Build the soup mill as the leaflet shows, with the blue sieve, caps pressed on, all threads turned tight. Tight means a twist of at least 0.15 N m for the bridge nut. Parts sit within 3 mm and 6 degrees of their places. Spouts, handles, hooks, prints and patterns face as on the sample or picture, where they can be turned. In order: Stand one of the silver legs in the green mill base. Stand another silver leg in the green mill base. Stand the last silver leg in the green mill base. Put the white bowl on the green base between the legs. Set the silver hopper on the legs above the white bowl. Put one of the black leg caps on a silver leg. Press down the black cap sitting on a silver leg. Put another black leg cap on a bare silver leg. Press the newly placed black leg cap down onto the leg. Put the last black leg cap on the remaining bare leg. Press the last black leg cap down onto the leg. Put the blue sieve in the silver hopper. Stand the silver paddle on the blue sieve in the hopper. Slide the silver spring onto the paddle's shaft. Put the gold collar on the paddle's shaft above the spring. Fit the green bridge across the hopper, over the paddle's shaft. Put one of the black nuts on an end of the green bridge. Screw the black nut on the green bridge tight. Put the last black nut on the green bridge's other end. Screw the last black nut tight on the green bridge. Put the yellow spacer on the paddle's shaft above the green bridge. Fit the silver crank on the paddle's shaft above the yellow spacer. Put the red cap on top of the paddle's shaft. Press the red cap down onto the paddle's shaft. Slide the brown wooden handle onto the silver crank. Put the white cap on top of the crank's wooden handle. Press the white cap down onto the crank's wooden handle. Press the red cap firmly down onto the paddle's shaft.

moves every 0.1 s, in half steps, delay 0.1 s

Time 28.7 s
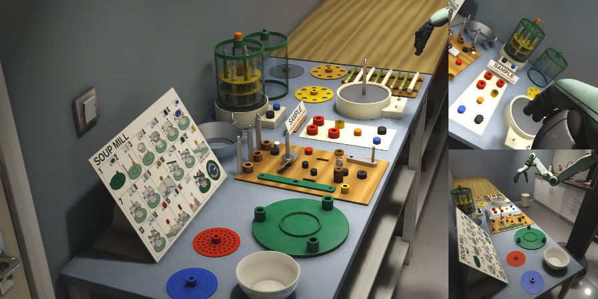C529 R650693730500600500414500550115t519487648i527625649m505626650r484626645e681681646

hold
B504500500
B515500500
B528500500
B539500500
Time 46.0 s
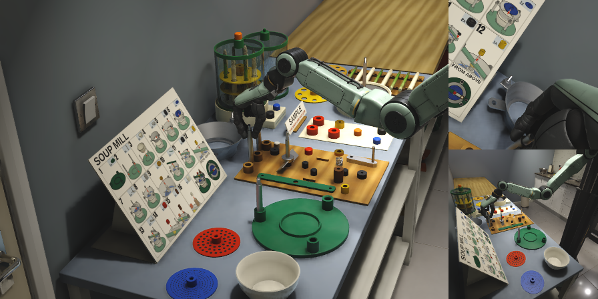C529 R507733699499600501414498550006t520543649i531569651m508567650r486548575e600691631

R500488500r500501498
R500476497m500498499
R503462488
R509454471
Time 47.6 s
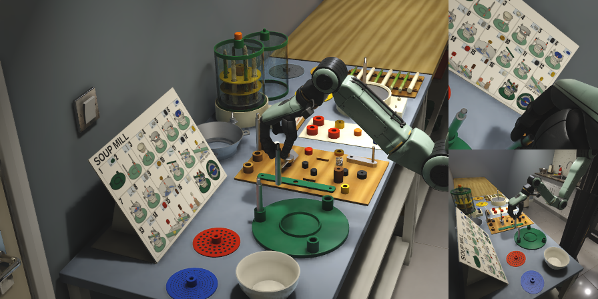C529 R524718640498600502414497551006t520543649i531569650m508567650r486551570e619711601

R532500396
R532502396
R532504396
R530506397
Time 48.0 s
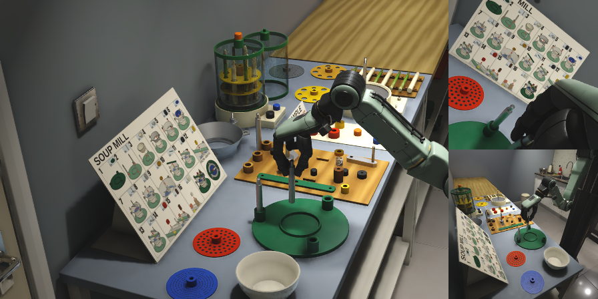C529 R531718618498600501414497551006t520543649i531569650m508567650r486551570e628714592

R530508400
R528512409
R523516429
R515518452
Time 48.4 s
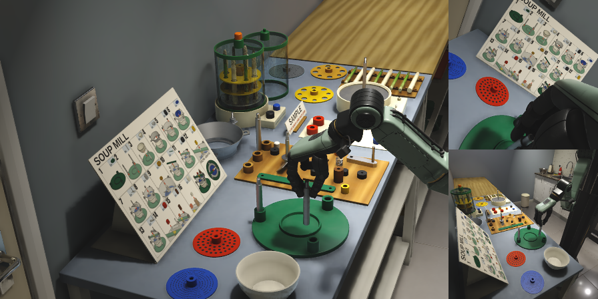C529 R538720596498600501414498551006t520543649i531569650m508567650r486551570e635716586

R505512477
R501504494
hold
hold
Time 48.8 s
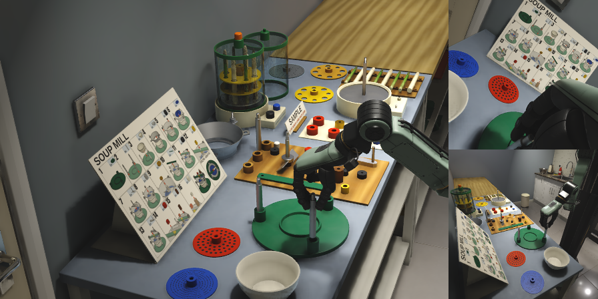C529 R540722589498600501414498550006t520543649i531569650m508567650r486551570e638716585

R500502500497500500500
R501504502
R501504502497500500500
R501504502497500500500
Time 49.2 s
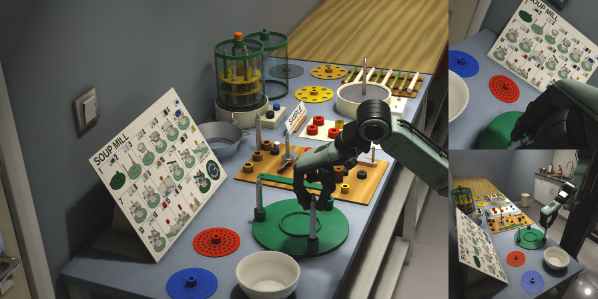C529 R540723589499600500414499550006t520543649i531569650m508567650r486551570e638716585

R500506500
R500510500
R500512500
R500512500
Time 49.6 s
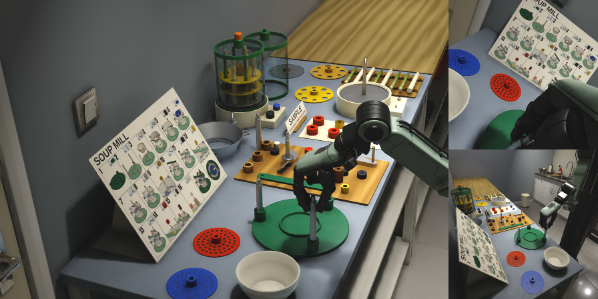C529 R540724590499600498414500551006t520543649i531569650m508567650r486551570e639716585

R500508500
hold
hold
R500512500t501510497i499495499
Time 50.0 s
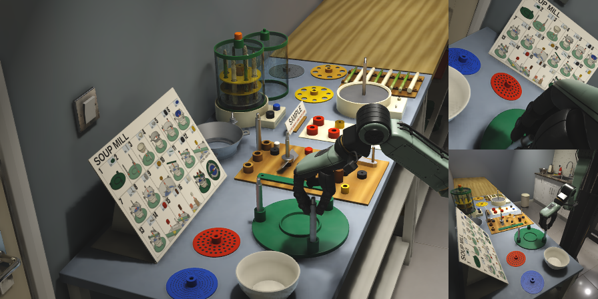C529 R540726590499600498414500551006t520543649i531569650m508566649r486551570e640716586

R500518500t502518494i499491497m499493497
R500522500t503526490i498487495m499490495
R503526500m499490495r500500499
R501530502i496485495r500500498
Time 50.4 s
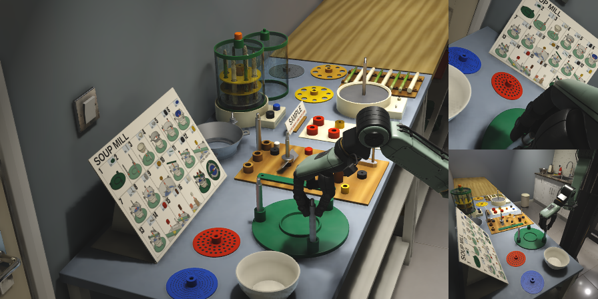C529 R540728590498600498414499551003t520545648i532569650m508564649r486551570e642716586

R501530502t503521491i496484494m500494498r500501498
R503530500i496483494m500495498
R500528500
R500522500
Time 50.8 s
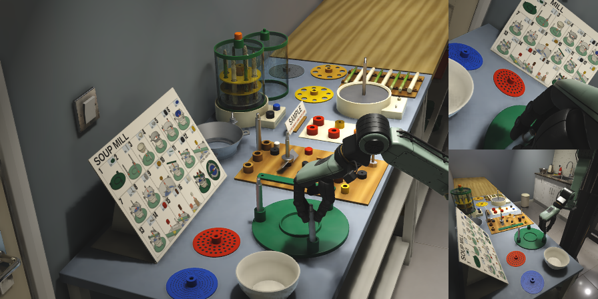C529 R540732590498600498414499551000t520547647i532570651m508562648r486552568e644717586

hold
hold
R504514502
R508514501
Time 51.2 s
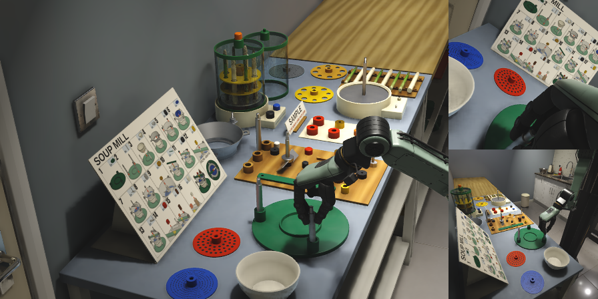C529 R540733590498600498414499551000t520547647i532570650m507562648r486552568e645717586

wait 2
Rt503521492i495482493m500496499
hold
Rt502516494i496486495m500497499
R501508502t501506498i499495498m500499499
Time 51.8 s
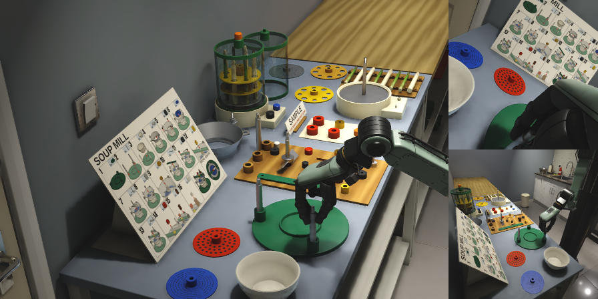C529 R541733590498600498414499551000t520547647i532570651m507562648r486552568e646717586

R500502500t501500500i501500500m500501500
Rt500499500i500501500
R500500500m500501500
R500488500t500499500i499501500m500502500
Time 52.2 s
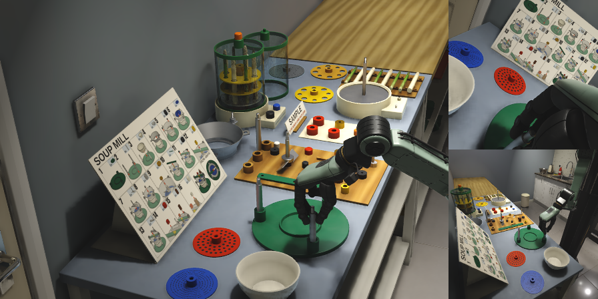C529 R541733590499600498414500551003t520545648i533572651m507563648r486552568e645717586

R500472500t500498500i500502500m500504500
R499452498t500492500i499506499m500511500r500499503
R498440504t500488501i499509498m500518501r500499506
R492448537t500486501i498510499m501518502r500499506
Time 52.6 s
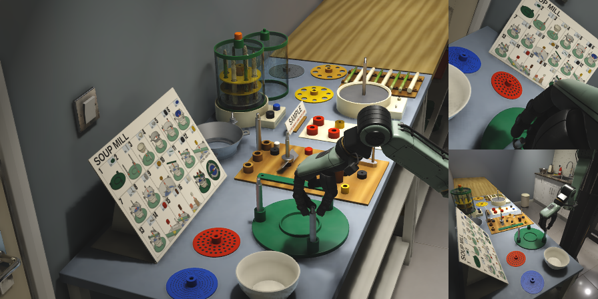C529 R540725590499600498414500551014t520540648i532576650m507570648r486551569e642716586

R483462573i499506500m501510502r500499506
R480476593t500496501r500498505
R479486598t500499500r500498505
R478490600i500499500
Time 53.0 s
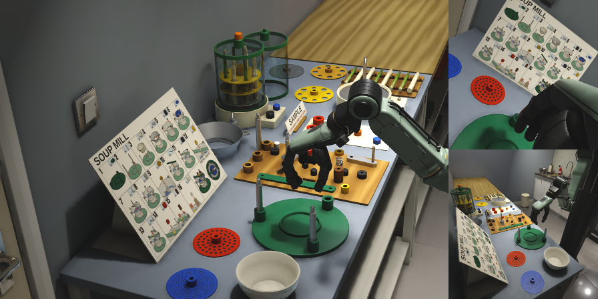C529 R537717606499600498414500550036t520529649i531584650m508584650r486549577e633715588

R477492598503500500500
R478494597r500500501
R479496598
R479496598
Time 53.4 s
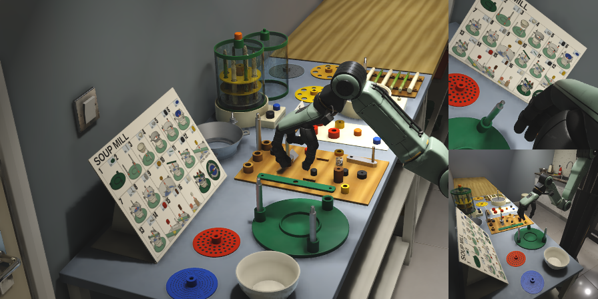C529 R532716628499600498413500550035t520529648i531583650m508584650r486549579e625713595

R478496597
R479498598
R478498600
R478500600504500502500
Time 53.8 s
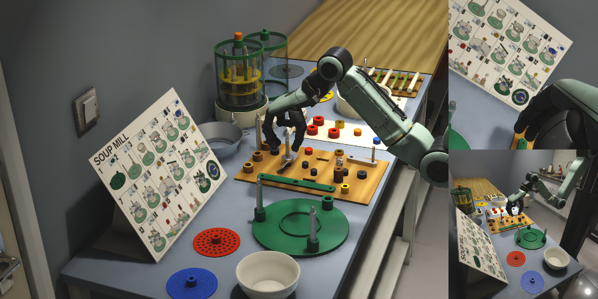C529 R528715651499600498413500550035t520529648i531583650m508584650r486549580e618709605

R479500598
R478500597
R478500597
R478502597
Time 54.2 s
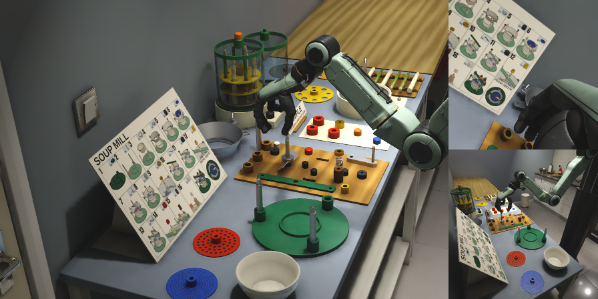C529 R523715673499600499413499550035t520529648i531583650m508584650r486549580e611704616

R478504597503502500500
R477506598
R475506596
R477508595
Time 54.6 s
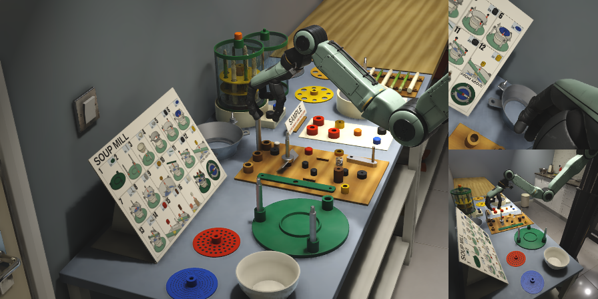C529 R518716695500600500414500550035t520529648i531583650m508584650r486549580e605695629

R479512591
R482516574
R487518554
R491512526
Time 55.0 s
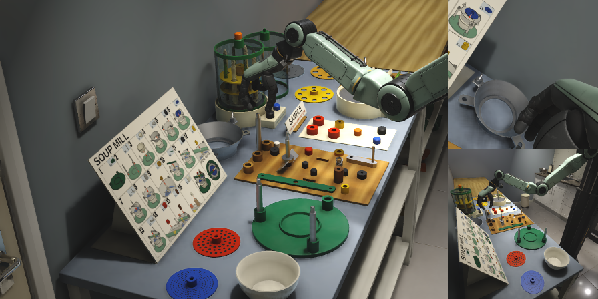C529 R515719714500600500414500551035t520529648i531583650m508584650r486549580e600684641

R496504505
hold
hold
hold
